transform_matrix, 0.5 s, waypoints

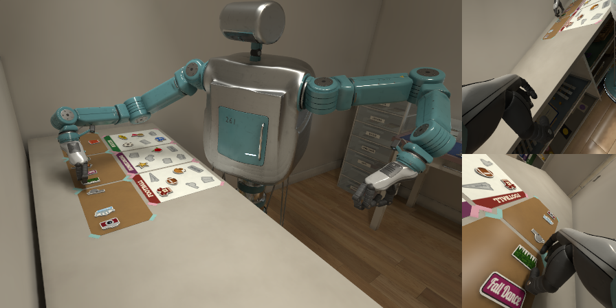R 501 -417 14, 0 0 -100, 41 91 0, 22, tips 16 21 106, 17 73 108, 6 43 74. L 273 459 132, 0 0 -100, -77 64 0, 28, tips 16 -17 107, 16 -76 107, 6 -44 75. Base. Camera 983 429 535, -80 -44 -41, -51 86 7
right matrix: -0.912 0.409 -0.004 0.501 0.409 0.912 0.001 -0.417 0.004 -0.001 -1.000 0.014; gripper: 0.022; thumb: 0.016 0.021 0.106; index: 0.017 0.073 0.108; middle: 0.006 0.043 0.074
left matrix: -0.643 -0.766 -0.002 0.273 -0.766 0.643 -0.003 0.459 0.003 -0.001 -1.000 0.132; gripper: 0.028; thumb: 0.016 -0.017 0.107; index: 0.016 -0.076 0.107; middle: 0.006 -0.044 0.075
base: 0.000 0.000 0.000

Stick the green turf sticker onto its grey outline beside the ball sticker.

right matrix: -0.913 0.407 -0.002 0.500 0.407 0.913 -0.001 -0.417 0.001 -0.002 -1.000 -0.004; index: 0.016 0.073 0.108
left thumb: 0.017 -0.017 0.106; index: 0.016 -0.077 0.107
